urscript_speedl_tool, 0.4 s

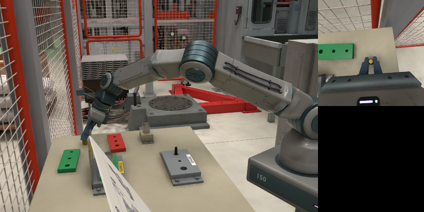R -277 451 997, -50 86 -10, -19 0 98, 13. Base. Camera 483, 0 32 95, 100 1 0

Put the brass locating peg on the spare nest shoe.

speedl(in_tool([0.006, -0.018, -0.048, 0.06, -0.01, -0.09]), a=5)
rq_move(254)
set_base([0.000, 0.000, 0.000])
